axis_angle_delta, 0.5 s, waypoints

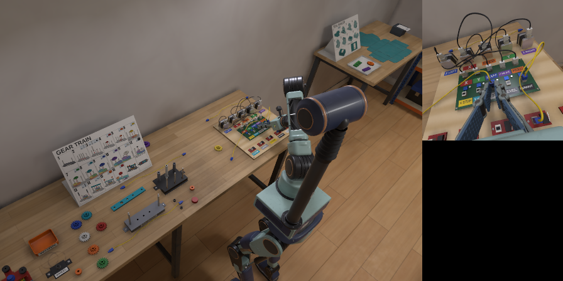R 499 -352 60, 71 3 -70, 4 -100 0, 11. Base. Camera -339 941 1384, 49 -51 -71, -65 -76 9

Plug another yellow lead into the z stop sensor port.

position: 0.0 0.0 -1.0; rotation: 0.71 -0.46 0.54 0.9; gripper: 0.0
base: 0.0 0.0 0.0
